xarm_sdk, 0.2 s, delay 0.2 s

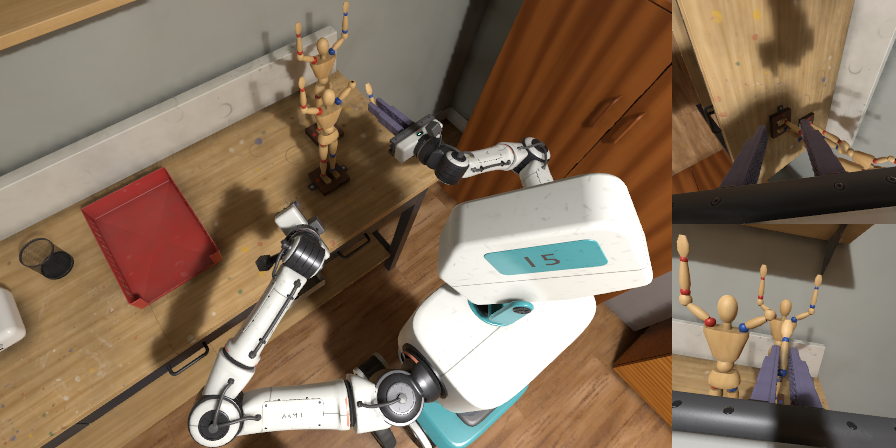R 596 -151 302, 100 4 -7, 4 -100 2, 14. L 478 160 225, 62 -34 -71, 78 14 61, 50. Base. Camera 77 372 1040, 37 -29 -88, -59 -81 2
right.set_servo_cartesian([595.7, -151.4, 302.1, 163.8, -85.8, 18.4])
right.set_gripper_position(94)
left.set_servo_cartesian([478.3, 160.4, 224.9, 139.1, 20.9, 83.2])
left.set_gripper_position(330)
base.move(0.0, 0.0, 0.0)

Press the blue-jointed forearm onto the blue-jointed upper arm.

right.set_servo_cartesian([628.3, -130.3, 379.0, 0.3, -67.9, 180.3])
right.set_gripper_position(5)
left.set_servo_cartesian([478.4, 160.6, 224.2, 139.1, 20.9, 83.3])
